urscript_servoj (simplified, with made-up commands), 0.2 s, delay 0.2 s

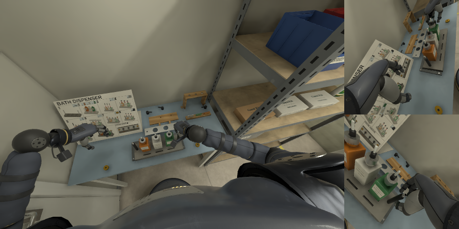R joints 11 41 -51 125 5 -69 49, 399 -123 111, 3 1 -100, 97 26 3, 15, tips 15 26 124, 16 67 125, 7 43 69, -10 41 60, -22 40 54. L joints -4 44 5 125 63 -79 -21, 411 274 216, 0 0 -100, -71 71 0, 62, tips 15 -8 125, 24 -85 125, 6 -85 125, -10 -40 66, -21 -39 60. Torso joints 897. Base. Camera 120 -17 738, 56 -13 -82, -23 -97 0
right: servoj([0.1918, 0.7128, -0.8986, 2.1804, 0.0952, -1.2083, 0.8522])
right: rq_move(216)
right: set_thumb([0.015, 0.026, 0.124])
right: set_index([0.016, 0.067, 0.125])
right: set_middle([0.007, 0.043, 0.069])
right: set_ring([-0.010, 0.041, 0.060])
right: set_little([-0.022, 0.040, 0.054])
left: servoj([-0.0732, 0.7637, 0.0814, 2.1776, 1.0960, -1.3731, -0.3697])
left: rq_move(91)
left: set_thumb([0.015, -0.008, 0.125])
left: set_index([0.024, -0.085, 0.125])
left: set_middle([0.006, -0.085, 0.125])
left: set_ring([-0.010, -0.040, 0.066])
left: set_little([-0.021, -0.039, 0.060])
set_torso([0.897])
set_base([0.000, 0.000, 0.0000])

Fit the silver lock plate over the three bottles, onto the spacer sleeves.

right: servoj([0.2326, 0.7271, -0.8972, 2.2390, 0.1370, -1.2746, 0.8571])
right: rq_move(215)
right: set_thumb([0.016, 0.026, 0.124])
right: set_index([0.016, 0.068, 0.125])
right: set_middle([0.007, 0.044, 0.073])
right: set_ring([-0.010, 0.041, 0.064])
right: set_little([-0.022, 0.040, 0.057])
left: servoj([-0.0735, 0.7633, 0.0807, 2.1766, 1.0954, -1.3722, -0.3706])
left: rq_move(92)
left: set_thumb([0.015, -0.009, 0.125])
left: set_index([0.024, -0.086, 0.125])
